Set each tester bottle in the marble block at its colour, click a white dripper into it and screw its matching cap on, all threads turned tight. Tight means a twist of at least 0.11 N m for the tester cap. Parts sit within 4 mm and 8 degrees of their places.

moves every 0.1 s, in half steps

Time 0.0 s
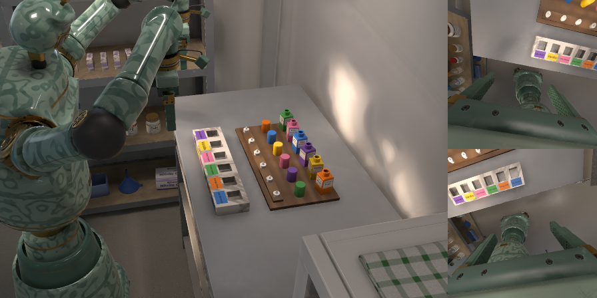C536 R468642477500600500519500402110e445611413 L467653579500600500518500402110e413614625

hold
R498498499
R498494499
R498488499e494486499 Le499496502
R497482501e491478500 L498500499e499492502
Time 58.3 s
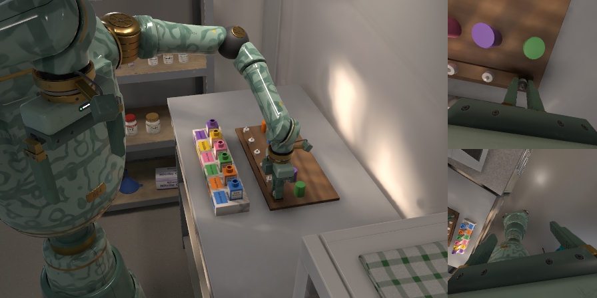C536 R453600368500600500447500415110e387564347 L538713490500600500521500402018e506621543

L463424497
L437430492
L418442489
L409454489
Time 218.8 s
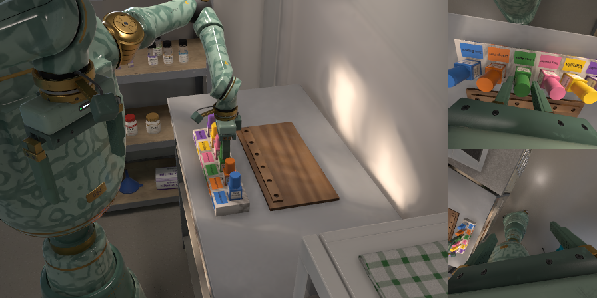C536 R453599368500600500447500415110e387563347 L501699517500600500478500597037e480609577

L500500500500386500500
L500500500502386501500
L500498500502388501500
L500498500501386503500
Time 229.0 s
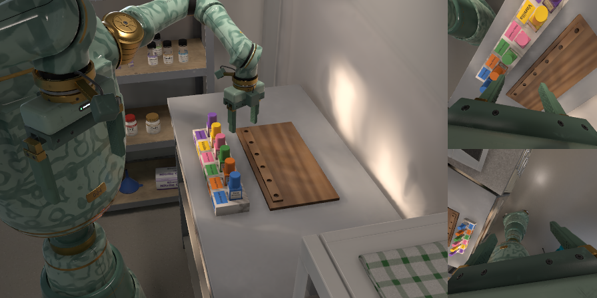C536 R453599368500600500447500415110e387563347 L515676520500600500578500562070e476604579

hold
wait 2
L498498499
hold
hold
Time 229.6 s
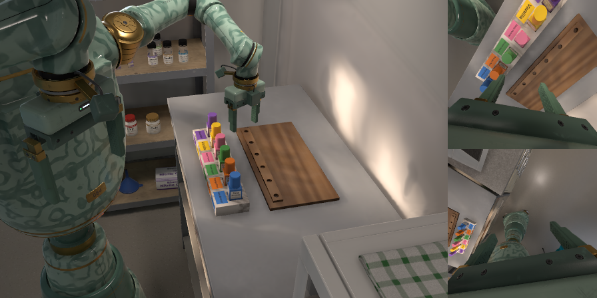C536 R453599368500600500447500415110e387563347 L515676520500600500578500562070e476604579

hold
hold
hold
hold
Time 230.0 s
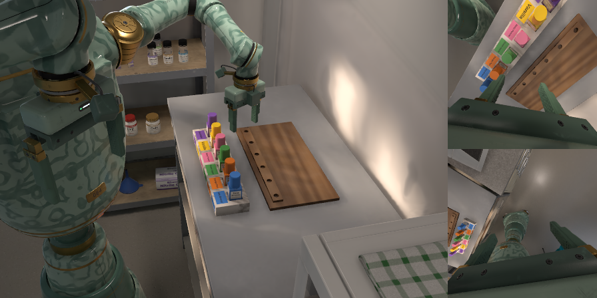C536 R453599368500600500447500415110e387563347 L515676520500600500578500562070e476604579

hold
hold
hold
hold
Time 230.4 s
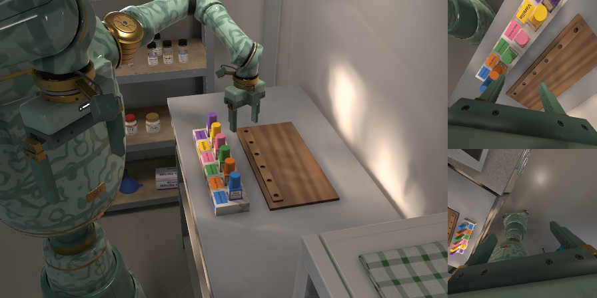C536 R453599368500600500447500415110e387563347 L515676520500600500578500562070e476604579

done
